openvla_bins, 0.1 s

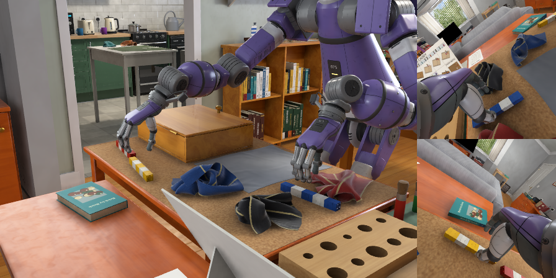R -204 24 1218, -7 96 26, -89 6 -45, 47, tips 15 16 124, 21 78 125, 4 78 125, -12 79 122. L 245 82 1027, 1 95 30, 75 -20 63, 48, tips 15 -15 124, 21 -78 125, 4 -78 125, -12 -79 122. Base. Camera 1239, -1 -95 -30

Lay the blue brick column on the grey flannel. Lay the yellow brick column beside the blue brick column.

128 131 129 128 128 128 126 128 128 128 128 128 128 128 128 128 128 128 128 128 131 129 128 128 128 128 128 128 128 128 128 128 128 128 128 128 128 128 128 128 128
